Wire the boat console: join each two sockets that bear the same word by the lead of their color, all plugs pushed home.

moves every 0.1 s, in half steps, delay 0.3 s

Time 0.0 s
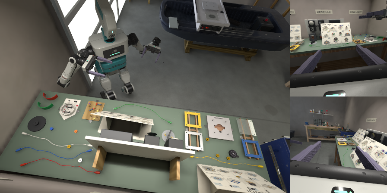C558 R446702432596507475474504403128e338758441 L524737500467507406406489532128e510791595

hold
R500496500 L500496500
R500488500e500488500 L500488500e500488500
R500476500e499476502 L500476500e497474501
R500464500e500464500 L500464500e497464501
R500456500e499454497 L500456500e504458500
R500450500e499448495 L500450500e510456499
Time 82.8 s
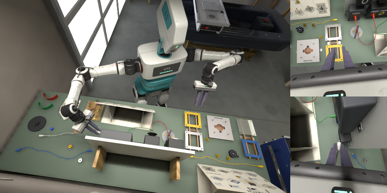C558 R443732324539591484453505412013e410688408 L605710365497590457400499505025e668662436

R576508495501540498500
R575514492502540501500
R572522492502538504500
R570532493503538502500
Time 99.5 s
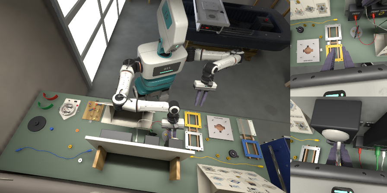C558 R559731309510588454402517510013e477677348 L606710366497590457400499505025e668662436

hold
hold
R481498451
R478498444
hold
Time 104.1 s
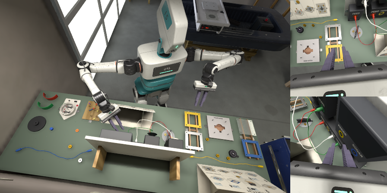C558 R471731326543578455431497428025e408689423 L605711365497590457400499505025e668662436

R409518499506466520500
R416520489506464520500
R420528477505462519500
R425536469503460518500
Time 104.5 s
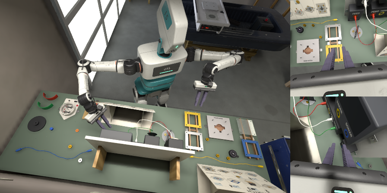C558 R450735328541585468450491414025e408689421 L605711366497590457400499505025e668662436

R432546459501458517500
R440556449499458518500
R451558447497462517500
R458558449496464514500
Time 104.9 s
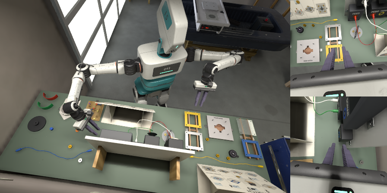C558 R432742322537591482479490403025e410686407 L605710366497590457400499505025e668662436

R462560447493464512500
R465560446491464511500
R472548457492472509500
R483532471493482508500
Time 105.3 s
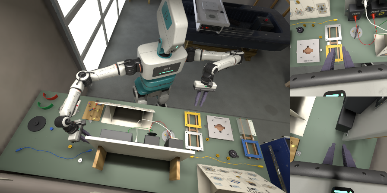C558 R422754311533594491509487401025e417686389 L605710366497590457400499505025e668662436

R492516483495490504500
hold
hold
R500500500
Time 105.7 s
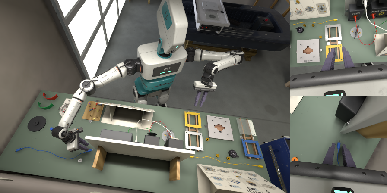C558 R417763303530595492528483406025e424689378 L605710365497590457400500505025e668662436

R500502500
R500514496
R503530490
R503544490
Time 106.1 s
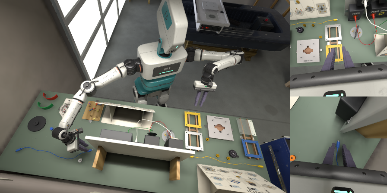C558 R417763303530595491529482406025e424689378 L605710366497590457400499505025e668662436

R502550492
R502538497
R501522498
R498512499
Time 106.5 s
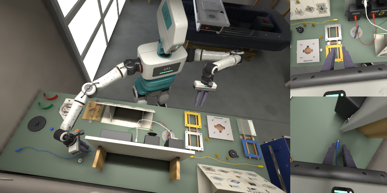C558 R417771301530595492529483406025e427693374 L605710365497590457400499505025e668662436

hold
R500504500
R500504500500498500475
hold
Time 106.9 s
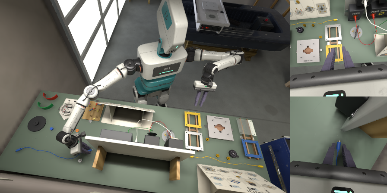C558 R418775301530595491529482406025e428694373 L606710366497590457400499505025e668662436

hold
hold
hold
hold
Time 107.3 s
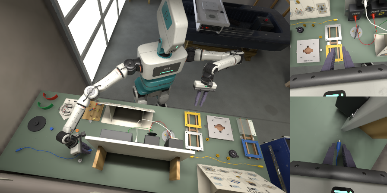C558 R418775301530595492530483406025e429694373 L606710366497590457400499505025e668662436

hold
hold
R501494498500504500500
R501484498501508498500
R500460500502516497500
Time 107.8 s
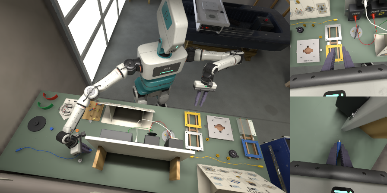C558 R418775301530595492530482406013e429694373 L606710366497590457400499505025e668662436

R500438500503524495500e479468520
R497418501502532492500
R494408499502540492500
R493404500504546493500
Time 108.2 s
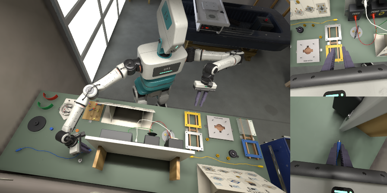C558 R418769301530595490520483404013e425690376 L605710365497590457400499505025e668662436

R495404501503548495500
R499410506504550500500
R504418512507550504500
R511430521510548503500
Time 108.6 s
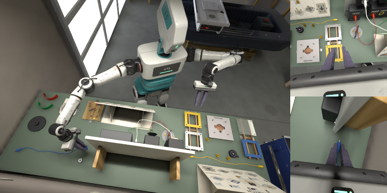C558 R416749301530594482489485402013e419685385 L605711365497590457400500505025e668662436

R518442532510548503500
R522454544508544502500
R524462552507542500500
R528466554507542497500
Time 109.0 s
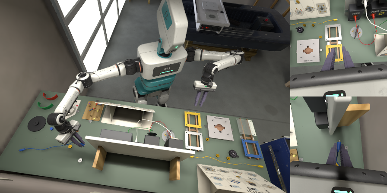C558 R418732304520595477454489412013e415684393 L606710365497590457400499505025e668662436

R533470553504542498500
R541474548504544498500e494514529
R550478542503546495500e497510517
R559490534503548495500e499506509
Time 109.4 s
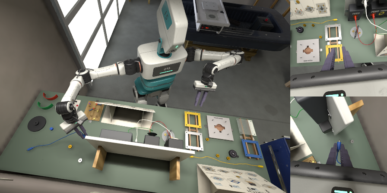C558 R423723316511596476427491432013e411686403 L605710365497590457400499505025e668662436

R568506527503548495500e502504501
R575520520503544495500
R578528514503542495500
R575532508503538495500
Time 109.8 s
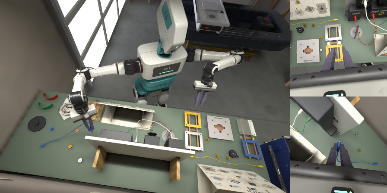C558 R435720325504597474408494462013e411688406 L605710366497590457400500505025e668662436

R572530501501534494500
R567528494500532496500
R559526491500530496500
R546520490499522495500
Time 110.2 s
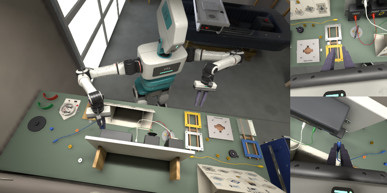C558 R451726327499597475400497491013e412686401 L605710366497590457400500505025e668662436

R530512493499514497500
R515504495
R504500498
R500500500498500499500
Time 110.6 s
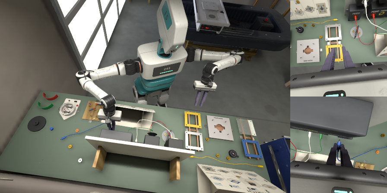C558 R463731326497597476401500510013e415684394 L606711365497590457400500505025e668662436

hold
hold
R497500493
R493500489
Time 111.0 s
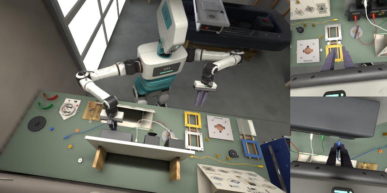C558 R464731325497597475401500512013e415684394 L605710365497590457400499505025e668662436

R493500489
R497500489
R498500487
R499500486
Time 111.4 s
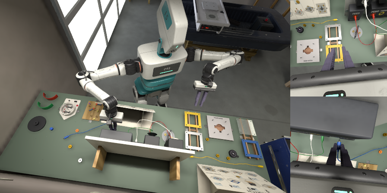C558 R463731324497597475401500512013e415684393 L605710365497590457400499505025e668662436

R498500480
R497500475
hold
R495502478
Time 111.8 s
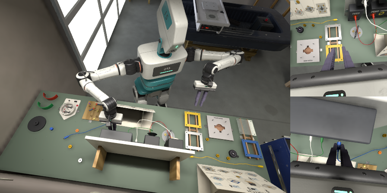C558 R463731322497597477401500512013e416683391 L606710366497590457400499505025e668662436

hold
hold
R495502474492502502500
R494502468490502501500
R492502463
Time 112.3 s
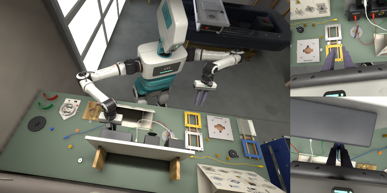C558 R463731322497597478401500511013e416683390 L606710366497590457400499505025e668662436

R493502458487502502500
R493502458
hold
hold
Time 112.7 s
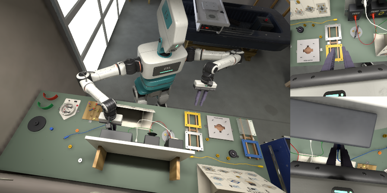C558 R463731321497598478401500511013e417683390 L606710367497590457400499505025e668662436

R491500457
R490500452
R491500450
R491500453486502501500
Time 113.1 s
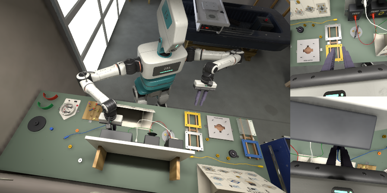C558 R463731321497597478401499512013e417683389 L606710367497590457400499505025e668662436

R492500463486502501500
R494502475
R497502486488502500500
R498500496493502500512
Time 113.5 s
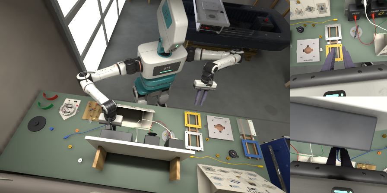C558 R463731321497598479401499511013e417683389 L606710367497590457400499505025e668662436

R498500499
hold
hold
hold
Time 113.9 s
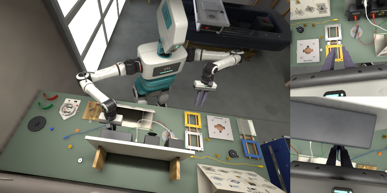C558 R463731321497597476401500512015e416684391 L606710365497590457400499505025e668662436

hold
hold
R501490503
R501478505
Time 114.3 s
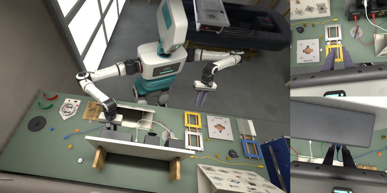C558 R463731321496597475401499512025e416684391 L605710365497590457400499505025e668662436

R501460510500502500500
R496448514500506500500
R481444516502510501500
R464452518502512501500
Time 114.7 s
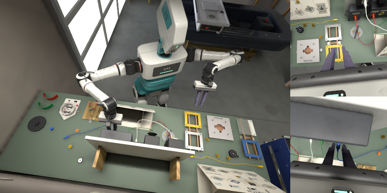C558 R463728322496597475401500513025e416683391 L605710366497590457400499505025e668662436

R442490514500516500500
R425528508500520500500
R415546505498520499500
R414546506497520501500
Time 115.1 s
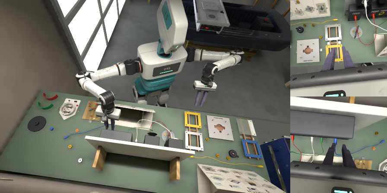C558 R457717325494597475402499520025e415683394 L606710365497590457400499505025e668662436

R410548506496522502500e486524550 Le502500501
R405550503496524502500
R402552499497526501500
R401554501499526502500
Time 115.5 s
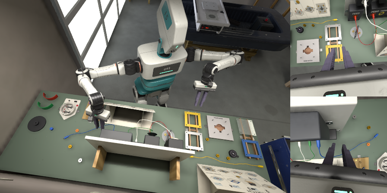C558 R438727326490596475407500536025e410688406 L605710366497590457400499506025e668662436

R402554499498526503500
R402554499496526502500e498510522
R401554501497526501500e499510513
R402552499499526502500e500500504
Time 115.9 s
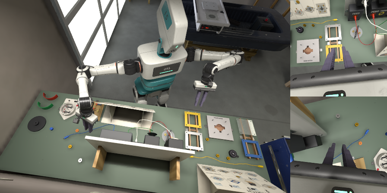C558 R417739326485596476415500553025e409690414 L605710366497590457400499505025e668662436

R402552499499526502500e501498491
R403552497499526502500e502498485
R406552497499526502500e503494476
R410550497500524500500e506496464
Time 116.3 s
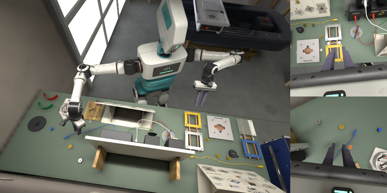C558 R395751326480596479428500569025e409691415 L605710366497590457400499505025e668662436

R429538497500518500500e506498466
R454524495499512502500e505492477
R479512496499506502500
hold
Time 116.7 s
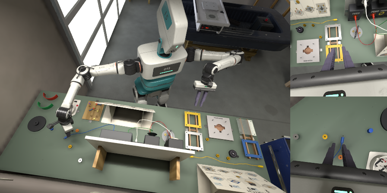C558 R374762326477596484442500582025e410690408 L605710365497590457400499505025e668662436

hold
hold
hold
hold
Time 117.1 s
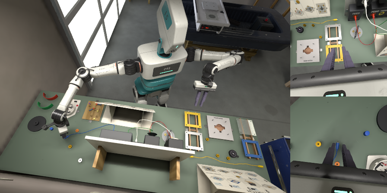C558 R370764325475596484446500584025e411689406 L606710366497590457400499505025e668662436

hold
R503500499
hold
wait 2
R502516501499498502500
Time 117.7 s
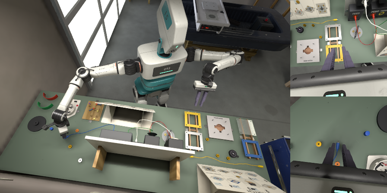C558 R370764325475596484445500584025e411689406 L605710365497590457400499505025e668662436

R503530502498496503500
R503542502
R503546502496498502500
R503536499
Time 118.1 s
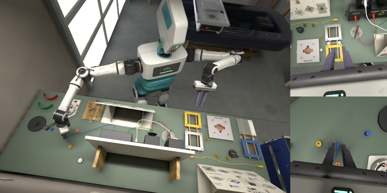C558 R371768325474595483444500583025e410689407 L605710366497590457400499505025e668662436

R500522500
R500512500
R501506498
hold
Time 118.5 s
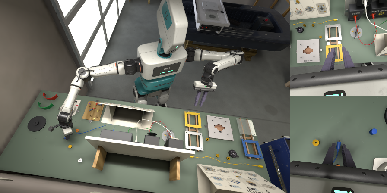C558 R371776325473595481443500582025e410689406 L605710366497590457400499505025e668662436

hold
R501504498500500500475
hold
hold
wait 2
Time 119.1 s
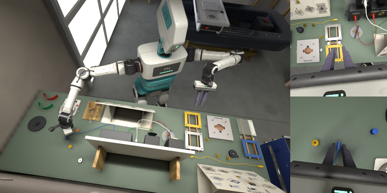C558 R371776325473594481444500583025e411689406 L606710366497590457400499505025e668662436

hold
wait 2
R502496497
R500484496498498499500
R500462500497496498500
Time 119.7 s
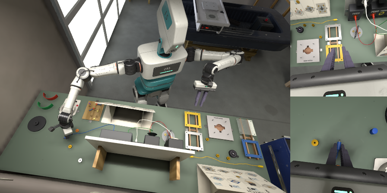C558 R371776326473594482444500583013e411689406 L606710366497590457400499505025e668662436

R507442500492496498500e493508538
R528430500490494497500e493514550
R552428503490492497500e494514548
R579440506493492496500e496506545
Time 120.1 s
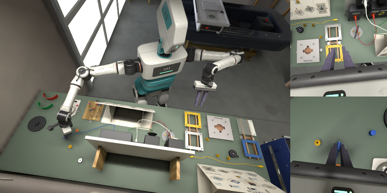C558 R372768325475594478442504581013e410690411 L606710366497590457400499505025e668663436

R596458507496490495500e498506534
R604466507498488496500e500506528
R606468503500486496500e500502512
R607476504501480494500e500498504
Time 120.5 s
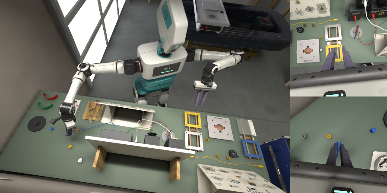C558 R388755326479593471437510577013e409692421 L606711366497590457400500505025e668662436

R612484505502476492500e500502500
R612488505502474492500e501500491
R612492505503470490500e500498488
R611504506503464490500e500500488
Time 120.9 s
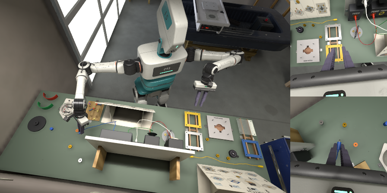C558 R411749328486594468427512567013e409693423 L606711366497590457400499505025e668662436

R609514505502460489500e501504487
R598528501497458486500e501504494
R584540497493458484500
R568544492492462486500
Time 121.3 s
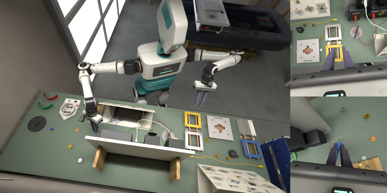C558 R436750329500595468413516546013e409693421 L605711366497590457400499505025e668662436

R551540489492468486500
R534532490494476487500
R520522494495486490500
R509510496498494496500
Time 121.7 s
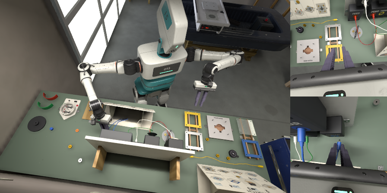C558 R451759328520592466405527518013e409692420 L605710365497590457400499505025e668662436

R503502499
R500500500500500500500
hold
hold
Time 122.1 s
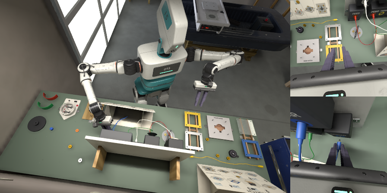C558 R454762327526590466406531511013e409692419 L605710366497590457400499505025e668662436

hold
hold
R500498500
hold
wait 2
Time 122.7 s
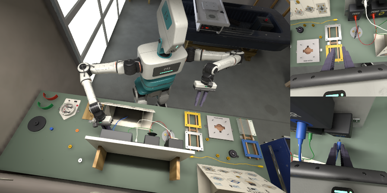C558 R454762327526590466406531511013e409692419 L605710365497590457400499505025e668662436

R497502493
R495504485499500502500
R497504486
R497502489
R498500487
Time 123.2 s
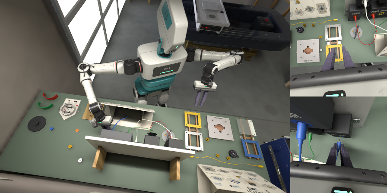C558 R454762326526590466406531511013e409692418 L605710366497590457400499505025e668662436

R499498486
R498498480
R496500476
R496500476
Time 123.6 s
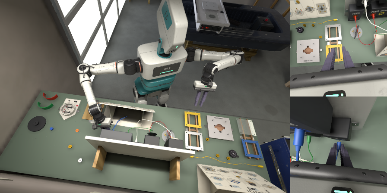C558 R453762324526591466406531511013e409691415 L605710366497590457400499505025e668662436

hold
hold
R494502475493504500500
R494502471
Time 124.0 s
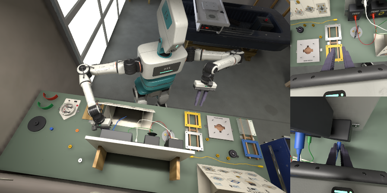C558 R454762323526591468406531511013e409691414 L606710366497590457400499506025e668662436

R492502467492502502500
R492502463
R492502463492504502500
R493502461490504501500
